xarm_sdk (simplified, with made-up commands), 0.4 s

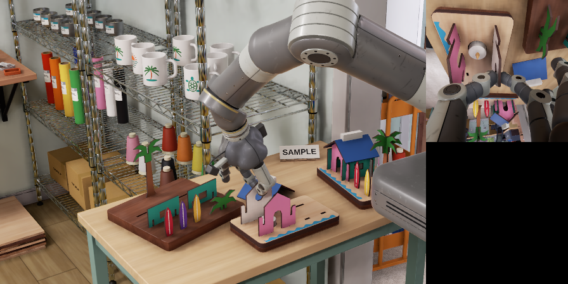R 470 225 110, 16 -39 -91, 99 11 13, 0, tips 0 -10 175, 30 95 177, 0 12 178, -30 94 176. Camera -804 1005 837, 82 -43 -38, -48 -88 -4
arm.set_servo_cartesian([469.7, 224.6, 109.8, 171.9, 23.9, 93.1])
arm.set_gripper_position(0)
arm.move_thumb(0.0, -10.4, 175.4)
arm.move_index(30.3, 94.8, 176.6)
arm.move_middle(0.0, 12.0, 178.0)
arm.move_ring(-30.3, 94.2, 175.9)

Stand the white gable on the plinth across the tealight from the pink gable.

arm.set_servo_cartesian([469.8, 224.3, 126.5, 172.0, 23.9, 93.2])
arm.set_gripper_position(87)
arm.move_thumb(0.0, -22.2, 175.4)
arm.move_index(30.3, 109.8, 168.5)
arm.move_middle(0.0, 20.7, 178.1)
arm.move_ring(-30.3, 108.2, 168.9)
